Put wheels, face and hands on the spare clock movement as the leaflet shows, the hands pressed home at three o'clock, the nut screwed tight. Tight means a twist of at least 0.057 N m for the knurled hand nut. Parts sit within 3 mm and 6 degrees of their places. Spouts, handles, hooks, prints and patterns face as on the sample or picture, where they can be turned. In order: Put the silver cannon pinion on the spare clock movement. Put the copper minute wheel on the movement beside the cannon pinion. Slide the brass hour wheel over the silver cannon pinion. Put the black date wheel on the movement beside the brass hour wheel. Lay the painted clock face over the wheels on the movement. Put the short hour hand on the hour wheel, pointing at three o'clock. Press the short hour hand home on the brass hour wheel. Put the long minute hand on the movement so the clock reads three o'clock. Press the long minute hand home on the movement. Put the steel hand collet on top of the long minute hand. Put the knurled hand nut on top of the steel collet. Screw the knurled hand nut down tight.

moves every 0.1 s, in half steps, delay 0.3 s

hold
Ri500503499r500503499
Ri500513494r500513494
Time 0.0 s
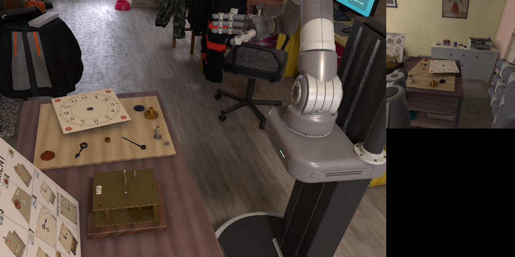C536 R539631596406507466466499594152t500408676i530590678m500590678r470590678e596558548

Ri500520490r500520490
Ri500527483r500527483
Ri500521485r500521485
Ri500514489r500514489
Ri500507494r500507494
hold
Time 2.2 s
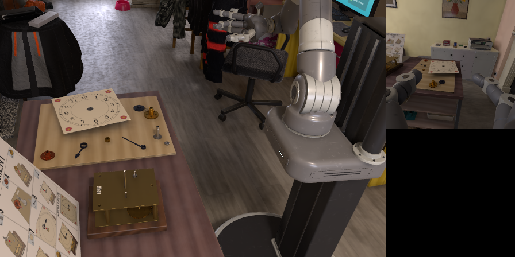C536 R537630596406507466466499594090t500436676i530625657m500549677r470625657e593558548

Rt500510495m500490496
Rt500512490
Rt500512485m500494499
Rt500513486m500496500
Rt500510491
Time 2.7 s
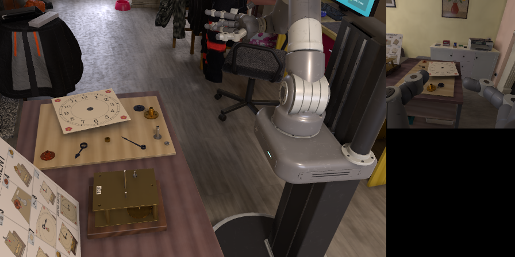C536 R530630595406507466466499594056t500450675i530625657m500529661r470625657e586558546

Rt500507496
Rt500505499
Rt500505501
Rt500504500m500499499
R496504493502498498500t500505499i500498502m500495498r500498502
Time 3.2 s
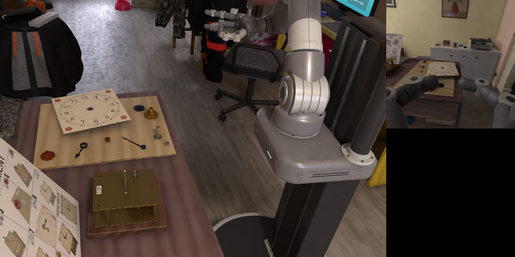C536 R529630595406507466466499594032t500468657i530625657m500523660r470625657e586558546

R490510484503498495500t500501500i500500501m500499500r500500501
R479518470507496493500t500503499i500497503m500495498r500497503
R472528455510492488500t500501501i500501499m500503501r500501499
R463538438513488483500
R456544427514488481500
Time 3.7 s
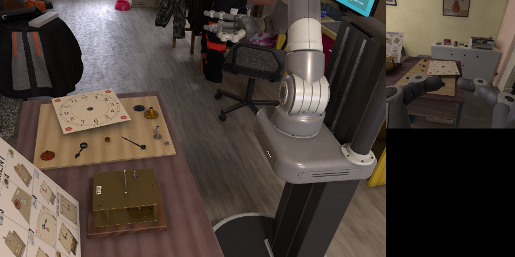C536 R528631593407509466465498594023t500474657i530624657m500520659r470624657e585557546

R453548422516486480500
R453548422518486480500
R452548424518486478500
R451548422516486478500
R451548420516486478500
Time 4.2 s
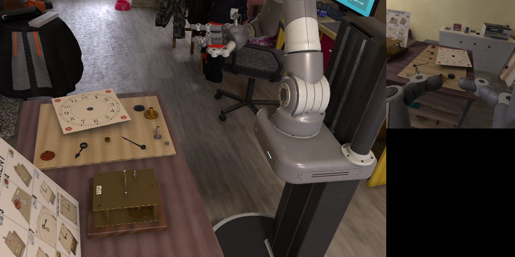C536 R518642575413527458455493589025t500475658i530623659m500523660r470623659e576551538

R453548422518488478500
R453548422518488478500
R453546422518486478500
R451546422518486480500
R451548422516486480500
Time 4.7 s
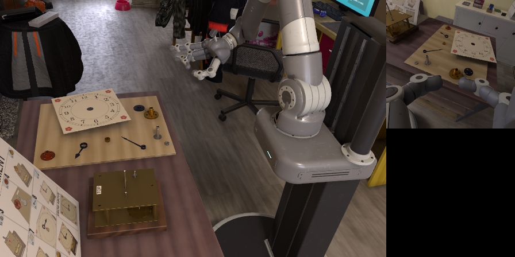C536 R505657554426550454443490581025t500475658i530623659m500523660r470623659e566545525

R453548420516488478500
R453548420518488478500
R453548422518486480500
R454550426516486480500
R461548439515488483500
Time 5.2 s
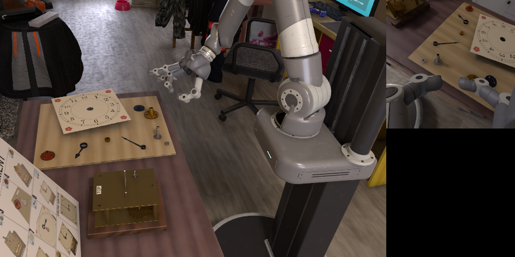C536 R492671532444569455431491571025t500475658i530623659m500523660r470623659e557542513

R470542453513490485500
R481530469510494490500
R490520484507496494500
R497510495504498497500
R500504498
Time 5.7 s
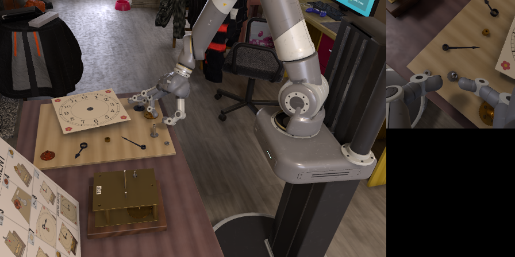C536 R481684514463584460421494561025t500475658i530623659m500523660r470623659e546544505

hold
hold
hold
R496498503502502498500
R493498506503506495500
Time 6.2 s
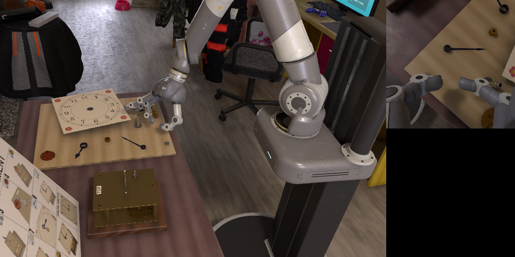C536 R480688512466586462420495559025t500475658i530623659m500523660r470623659e544545503

R488498509505512495500
R482496514507518493500
R477494519508524488500
R472494522509528486500
R470494523509528486500
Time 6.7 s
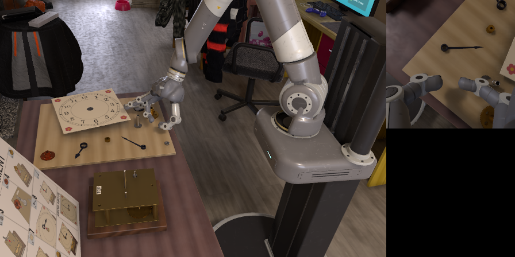C536 R478687513467588466423496563025t500475658i530623659m500523660r470623659e544544501

R470494523509530486500
R470494525509530486500
R470494523511530485500
R470496523511530485500
R470496521511528485500
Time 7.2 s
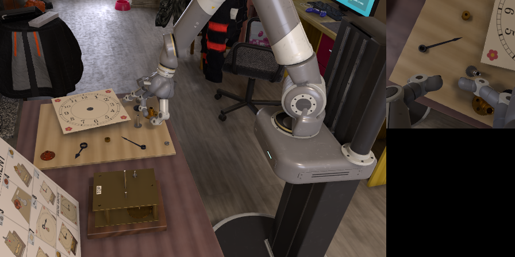C536 R471686519472594481441499581025t500475658i530623659m500523660r470623659e540545493

R473500520509528486500
R479506515509528486500
R484510510510526488500
R489510506508520490500
R496510503505514495500
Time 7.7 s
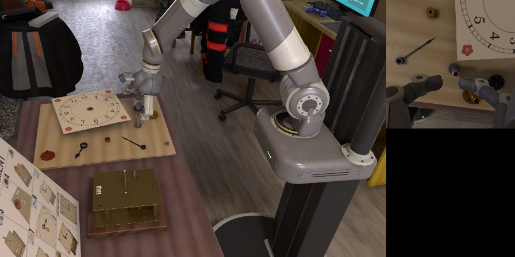C536 R463685526482598496466498594025t500475658i530623659m500523660r470623659e531549483

R500508500504508497500
R500504500
R500502500
R500502500500500500500
hold
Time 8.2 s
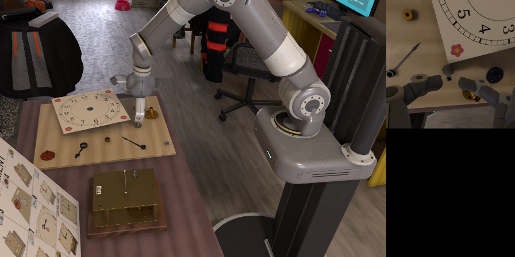C536 R461687527490599504482494598025t500475658i530623659m500523660r470623659e524555475

hold
hold
R502508502
R504518501
R504532499
R504538499
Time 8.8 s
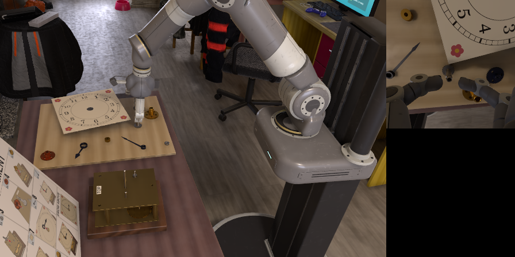C536 R461688527490599504483494598025t500475658i530623659m500523660r470623659e524555475

R502530500
R500516500
R502506502
hold
R500500500
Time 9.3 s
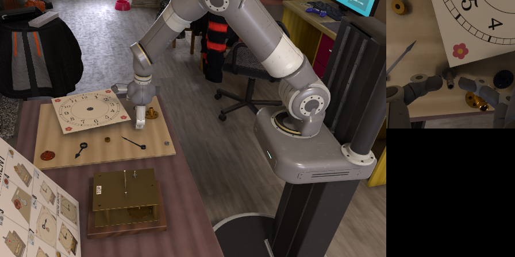C536 R461695527490599504482494598025t500475658i530623659m500523660r470623659e521558476

Rt500505500i500502498m500496500r500502498
Rt500506500m500495500
Rm500495500
Rt500504500m500495500
Rt500503500m500495500
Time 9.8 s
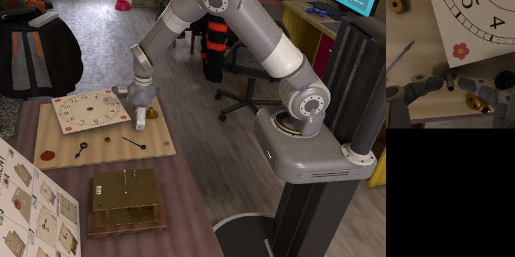C536 R462696527490599504482494598021t500477658i530622659m500521660r470622659e520558477

Rt500503499m500495500
Rt500504499m500495500
Rt500500499m500499499
Rt500501498i500501499m500496497r500501499
Rt500503498i500497503m500493496r500497503
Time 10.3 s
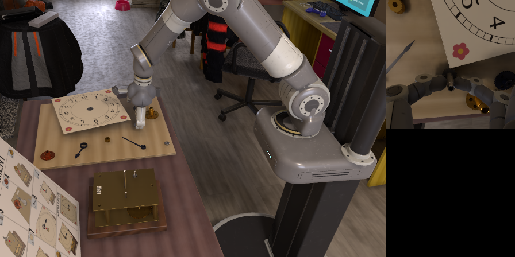C536 R462696527490599504482494598009t500482658i530622660m500514660r470622660e520558477

Rt500504497i500493506m500492496r500493506
Rt500505498i500491507r500491507
Rt500506498i500492506m500493497r500492506
Ri500494504r500494504
Ri500495503m500492497r500495503
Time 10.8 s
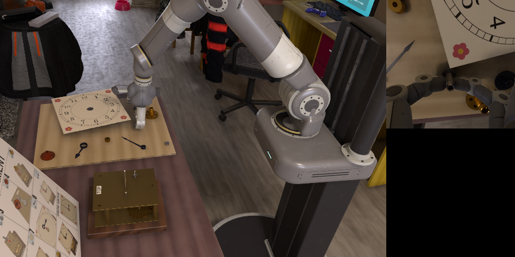C536 R462696527490599504482494598007t500482657i530617664m500512659r470617664e520558477

Ri500495503r500495503
R500494500i500494504r500494504
R500488498i500494504m500492496r500494504
R503474493
R508460488500496498500i500499500r500499500
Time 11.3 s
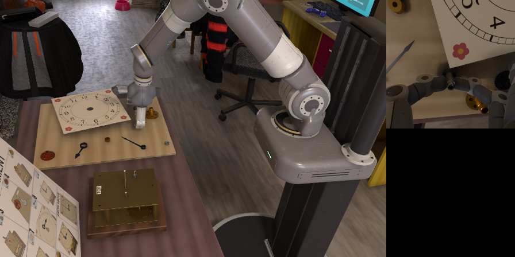C536 R462696528490599505482494598006t500483658i530607670m500512660r470608670e520558477

R516450470500490498500
R522448450500484500500t500505497i500500499m500491495r500500499
R532454430500478500500i500497501r500497501
R538462417500474500500i500495502r500495502
R538468408500472498500i500494503r500494503
